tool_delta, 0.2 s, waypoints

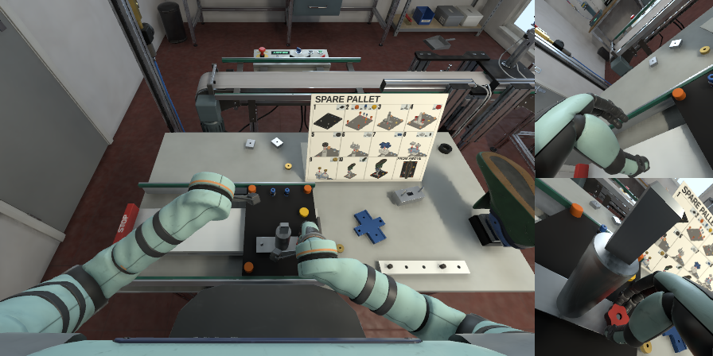R 94 629 222, -8 100 0, 28 3 96, 24, tips 12 18 105, 21 55 105, 5 55 105. L -120 528 297, 0 100 0, 34 0 -94, 52, tips 12 -7 104, 17 -72 105, 3 -72 105. Base. Head 0 54. Camera 717, 0 82 57, 100 0 0

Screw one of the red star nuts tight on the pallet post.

R499499500499498540485t502508498i499497499m500497499 L499500500500500500499t500500500i500500500m500499500 B500500500
